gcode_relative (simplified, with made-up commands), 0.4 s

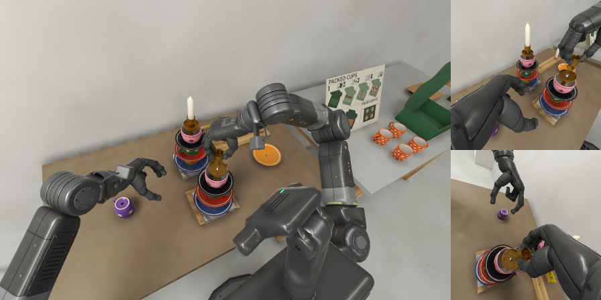R 463 -43 301, 0 0 -100, 74 67 0, 21, tips 15 29 123, 24 65 125, 6 66 125, -10 43 56, -22 42 51. L 490 134 251, -29 -50 -82, -87 50 0, 60, tips 15 -9 124, 24 -84 126, 7 -84 125, -10 -41 66, -21 -39 59. Base. Camera 158 210 786, 48 -43 -76, -57 -81 10

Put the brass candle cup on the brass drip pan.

T1 G91 G1 X-0.3 Y0.4 Z-13.6 A0.1 B0.1 C0.7 S6.6
T2 G91 G1 X0.4 Y-0.5 Z-0.1
